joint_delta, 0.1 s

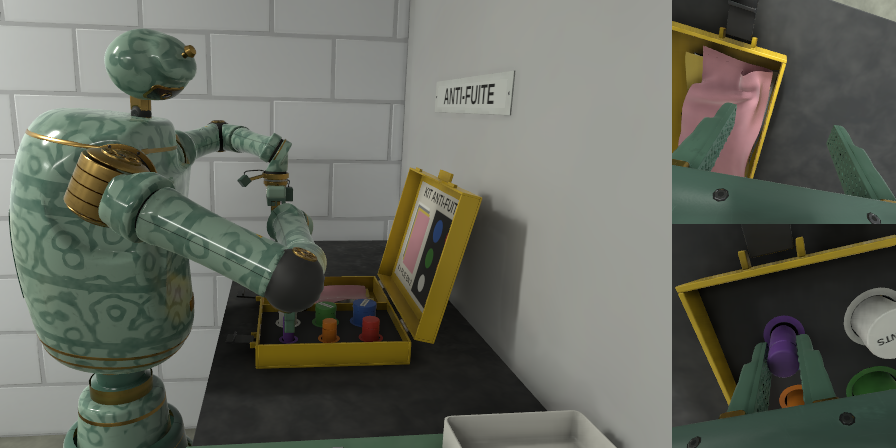R joints 73 24 -86 118 107 -117 133, 354 -57 886, 0 -1 -100, 3 100 -1, 23. L joints 119 73 -111 136 127 -103 95, 341 289 1006, -1 0 -100, 0 100 0, 80. Torso joints 321. Base. Camera 284 -1053 1328, 16 96 -22, 99 -16 2

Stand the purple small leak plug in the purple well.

R493501499497490503495497 B500500500
